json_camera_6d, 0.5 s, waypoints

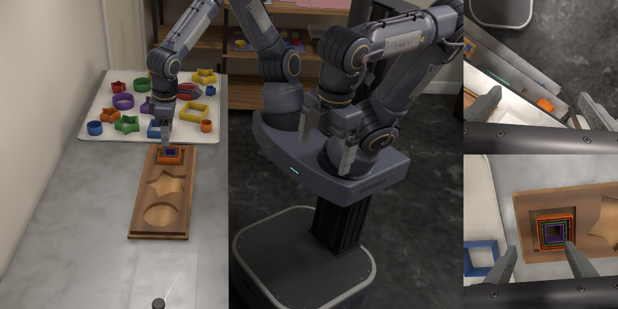R -186 -57 1318, -5 80 60, 0 60 -80, 68. L 185 -4 928, -4 80 60, 54 52 -66, 110. Base. Camera 833, 4 -80 -60
{"right": {"position": [-0.186, -0.057, 1.318], "rotation": [0.999, 0.038, 0.030, 0.002, 0.596, -0.803], "gripper": 0.068}, "left": {"position": [0.185, -0.004, 0.928], "rotation": [0.838, -0.297, 0.457, 0.543, 0.520, -0.659], "gripper": 0.110}, "base": [0.000, 0.000, 0.000]}

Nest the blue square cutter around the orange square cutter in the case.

{"right": {"position": [-0.218, -0.120, 1.400], "rotation": [0.998, 0.060, -0.001, -0.036, 0.593, -0.804], "gripper": 0.083}, "left": {"position": [0.184, -0.004, 0.928], "rotation": [0.838, -0.296, 0.458, 0.543, 0.519, -0.660], "gripper": 0.110}, "base": [0.000, 0.000, 0.001]}
